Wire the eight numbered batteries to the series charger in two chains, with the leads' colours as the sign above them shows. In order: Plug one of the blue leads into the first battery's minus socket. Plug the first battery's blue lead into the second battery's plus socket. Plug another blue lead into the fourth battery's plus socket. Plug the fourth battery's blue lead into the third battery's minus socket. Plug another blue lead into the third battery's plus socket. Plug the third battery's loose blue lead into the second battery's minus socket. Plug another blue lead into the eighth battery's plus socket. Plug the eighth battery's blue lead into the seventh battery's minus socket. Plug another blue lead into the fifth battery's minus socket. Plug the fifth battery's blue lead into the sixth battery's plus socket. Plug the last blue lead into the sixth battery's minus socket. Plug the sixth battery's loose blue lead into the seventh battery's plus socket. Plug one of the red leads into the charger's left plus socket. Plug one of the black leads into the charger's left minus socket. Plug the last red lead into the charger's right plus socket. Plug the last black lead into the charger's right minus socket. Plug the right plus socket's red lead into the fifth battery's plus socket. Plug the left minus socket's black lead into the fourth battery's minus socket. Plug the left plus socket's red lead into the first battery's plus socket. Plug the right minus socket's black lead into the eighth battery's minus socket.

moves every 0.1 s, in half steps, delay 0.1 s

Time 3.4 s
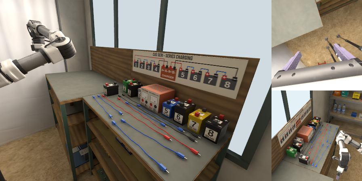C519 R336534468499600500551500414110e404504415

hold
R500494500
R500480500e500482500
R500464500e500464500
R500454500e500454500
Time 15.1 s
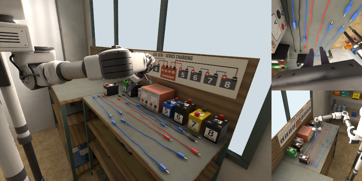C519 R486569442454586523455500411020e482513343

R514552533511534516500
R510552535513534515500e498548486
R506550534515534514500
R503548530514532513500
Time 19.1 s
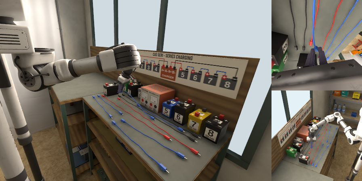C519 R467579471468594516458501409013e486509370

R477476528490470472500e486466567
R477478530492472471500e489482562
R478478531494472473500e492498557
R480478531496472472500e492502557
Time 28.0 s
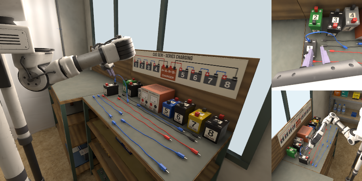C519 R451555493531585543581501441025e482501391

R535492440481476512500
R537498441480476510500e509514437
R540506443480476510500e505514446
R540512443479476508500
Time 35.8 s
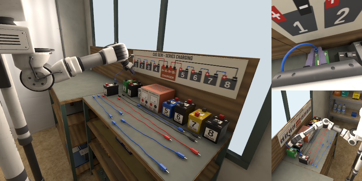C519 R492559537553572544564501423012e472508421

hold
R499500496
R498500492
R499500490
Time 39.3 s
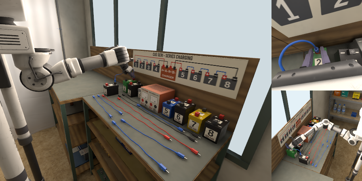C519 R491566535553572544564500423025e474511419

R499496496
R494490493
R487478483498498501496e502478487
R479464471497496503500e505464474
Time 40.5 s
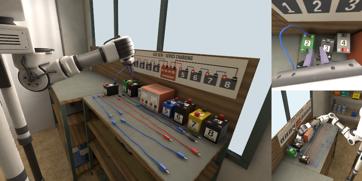C519 R487550509526589538582500443021e480501397

R500486423473472516500
R500488423473474514500
R500492421472474512500e504494470
R498494421472472510500e500490473
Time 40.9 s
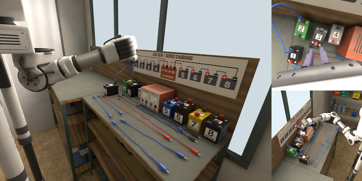C519 R487547493511596525592500460021e482501389

R494500423472472510500
R492506423471472508500
R491510426471474506500
R491514426471474506500
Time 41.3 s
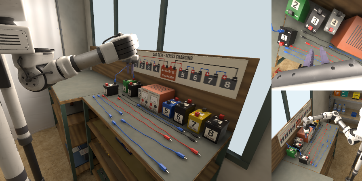C519 R486547477501600507598500479021e482500384

R489518426470472505500e499494484
R485524427471472502500
R484528432471474500500
R481534435471474500500
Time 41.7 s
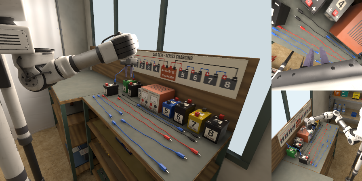C519 R483551462499599487600500499021e483499380

R480538439470472498500
R479542442470472496500e500498500
R476546447471474494500e499498504
R475550451471474494500e501504510
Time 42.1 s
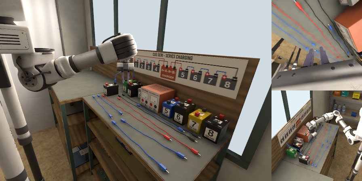C519 R479559449506594467598500518021e483500378

R476554455471472494500e501508518
R476556459472472491500
R474558462474474489500
R475560464474474489500
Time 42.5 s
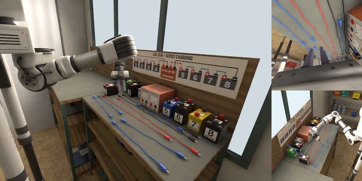C519 R474570440519585451593500537021e483501382

R476562469476474488500e494504545
R481562470478476490500e487488550
R486554475483482490500e490494543
R490542480490488495500
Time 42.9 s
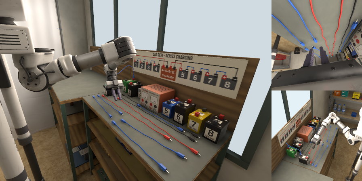C519 R470583433535574442585501553021e482502390

R495526489495494497500
hold
R500502500
R500500500
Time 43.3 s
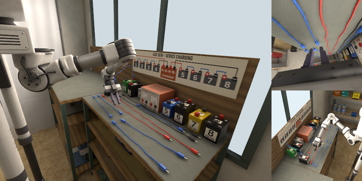C519 R469588431539571441583501556021e482504394

hold
R505508494500498500500
R512522484500494500500
R519536474500490500500
R525546466502490499500
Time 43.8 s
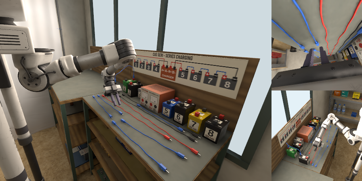C519 R470590430540571442582501558021e482505393

R526542467502492499500
R518530476e505504482
R509518487
hold
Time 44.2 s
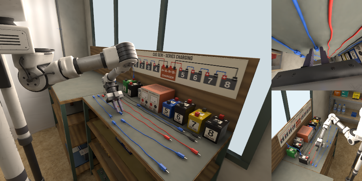C519 R475598424544571445578500562021e484507388

hold
R502500499500500500479
hold
hold
R500502500
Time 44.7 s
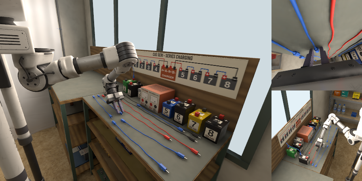C519 R475599423544571445578500562019e484507388

hold
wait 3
R501494502503504503500
R501486504508510506500
R503472510513516509500
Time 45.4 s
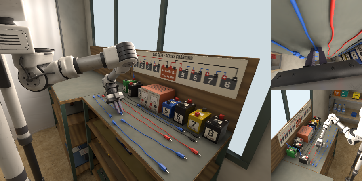C519 R475598423543572445579500561013e484507387

R505464517518522511500
R509460524523526514500
R511462530525528514500
R514464533525528514500
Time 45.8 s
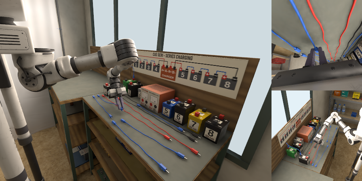C519 R476592427529581449587500549013e484504379

R514466535526528511500e498492465
R514468535526528509500
R515468537527528507500
R518470539527528507500
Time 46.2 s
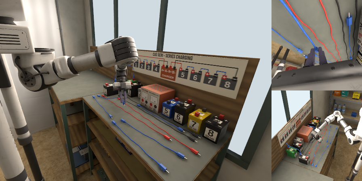C519 R479584434513591461595500531013e484503371

R519472538527528507500
R520474540528526504500
R520474540528526502500e498504473
R520474540528528502500e498502478
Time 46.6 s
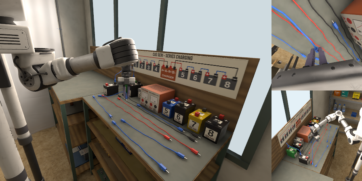C519 R483578442502598478599500511013e484505365

R521476542529528500500e498502480
R521476544529528498500e500508479
R523476543529528498500e499506482
R524478541528528496500e499506482
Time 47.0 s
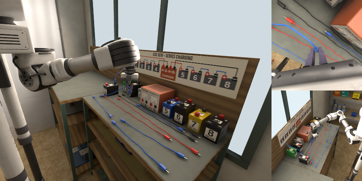C519 R487573451500600498600500491013e484505361

R524480541527526494500e497500484
R523480543527526492500
R525480543529528492500
R526482545528528490500
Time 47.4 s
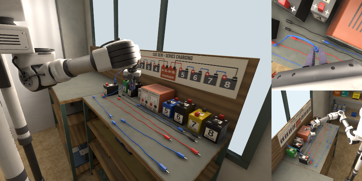C519 R492569459505598517596500472013e484506359

R527482542526528490500
R526482545526526488500
R527484544525526486500e498490507
R527486544525528484500
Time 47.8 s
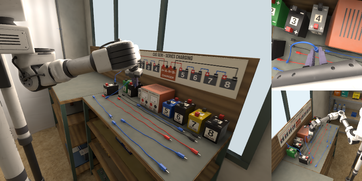C519 R498565468517593533588500453013e484506358

R529488544525528484500
R529490544522528483500
R531494543522528481500
R531498541520526482500
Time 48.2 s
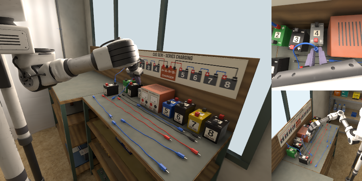C519 R504562477534584543577500437013e484505362

R529504535518524482500e504504536
R522508527514520485500
R513506517509514489500
R507504508
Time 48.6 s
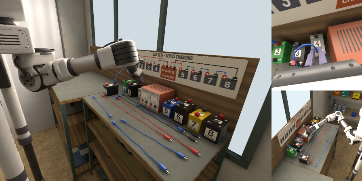C519 R509563485552573545566500425013e485506369

R501502502502502499500
R500500500
hold
R500502500
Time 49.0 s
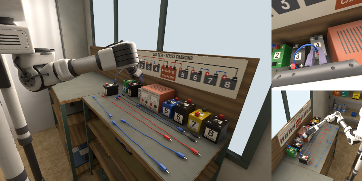C519 R510563486555571545563501423013e485507370

R500510500
R502516499
R502518499
R500518500
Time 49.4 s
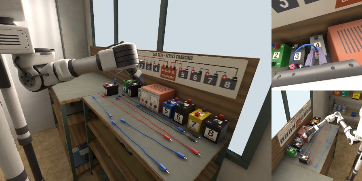C519 R510565486554571545563501423013e486508370

R498518501
R500516500e501504504
R500512500
hold
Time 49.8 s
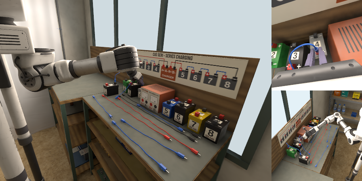C519 R510568486555571545563501423013e486510370

hold
hold
R502512499
R502520501
R504526501
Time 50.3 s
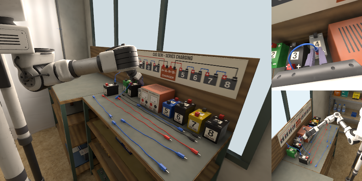C519 R510569486555570545563501423013e486510370

R505528503
R505528503
R505518503
R502508501
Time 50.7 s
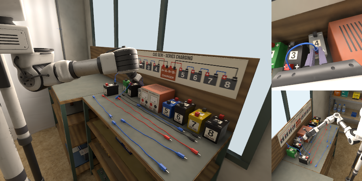C519 R510571486555570546563501423013e487512371

R502498499
R500496500e498490501
Re498490501
hold
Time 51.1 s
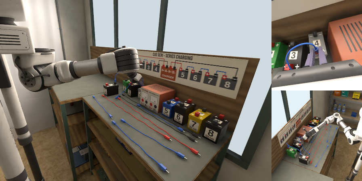C519 R510571486554571545563501423013e486511371

hold
R499496498500500500512
hold
hold
hold
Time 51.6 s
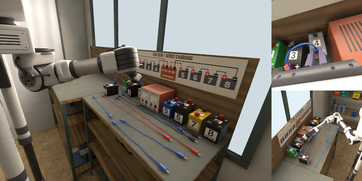C519 R510571486554571545563501423013e486511371

R499498498
hold
R500502500
R494494495
R486484489
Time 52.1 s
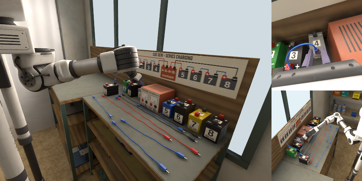C519 R510570486554571545563501423025e486510371

R474470481497502505500
R457458473495506510500e488460489
R440450472488510516500e486452502
R424452474481514522500e495480518
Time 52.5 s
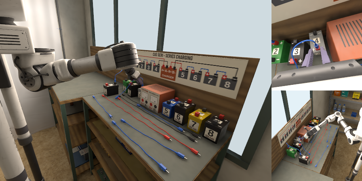C519 R505565482553573543562501421025e485506368

R413462480479516527500e499494532
R406474486479516529500e497488540
R402484491482518530500e494484552
R397492497482518530500e494488558
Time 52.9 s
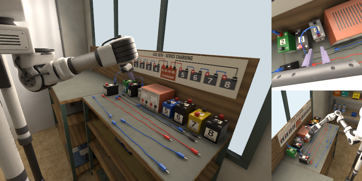C519 R488556478543586528553501415025e484502373

R399506502482518532500e495496560
R402518508482516532500
R411532509484516532500
R424542510488516529500
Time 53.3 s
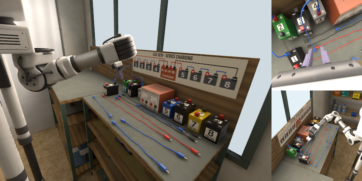C519 R467557478525596512542501409025e483501385

R448540507490512524500
R470530505494508516500
R488516501
R496506501
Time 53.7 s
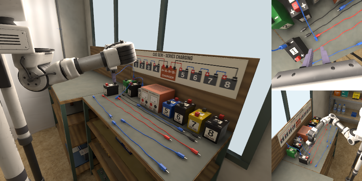C519 R455564479509600503533500406025e483507393

R500502500500500500500
hold
hold
R506508505497496505500
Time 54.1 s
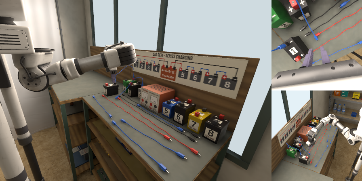C519 R455565479508600503533500406025e483507393

R510518507496490509500
R522536512492484517500e507536508
R529548514488478524500e506546515
R529556514487476527500e504554522
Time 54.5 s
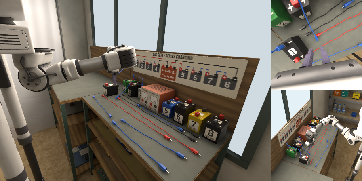C519 R457569481502600500539500408025e484512394

R524556512487476527500e501552525
R514546506489480520500
R505530503493486512500
R500516500495492506500
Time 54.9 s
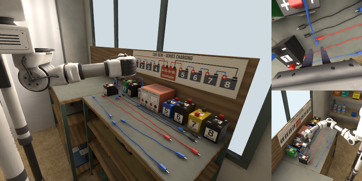C519 R462580483484598490553500415025e484522399

R500506500499498502500
R500500500
hold
hold
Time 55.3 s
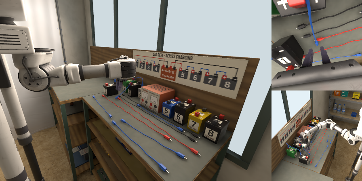C519 R462582483482598488556500417025e484524400

hold
R498518499497500503500
R495540497495502506500
R492558494494502508500
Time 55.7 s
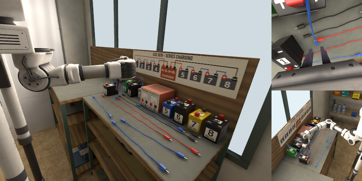C519 R462584483480597487556500417025e484524400

R491564492496502507500
R491552492e501524502
R492534494
R495514497
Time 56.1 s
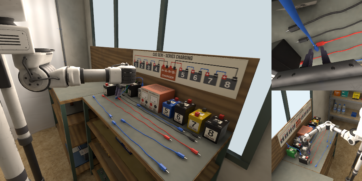C519 R460596482476596485555500416025e484532401

hold
hold
R500500500500500500475
hold
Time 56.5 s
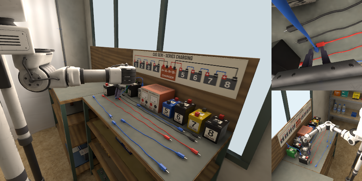C519 R460597481477596485555500416025e485532400

hold
hold
hold
hold
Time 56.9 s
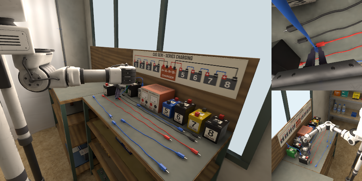C519 R460597481477596485555500416012e485532400

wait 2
R502488499503500495500
R502474501505498490500
R507450502511498482500
R514434504517498474500
R521424508521496471500e503438474
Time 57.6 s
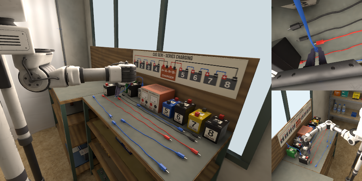C519 R460592481483598488556500417012e485528399

R529422512520496469500e500436477
R537424520520496469500e496440480
R543430525522496469500e495448483
R548434530523496470500e495456483
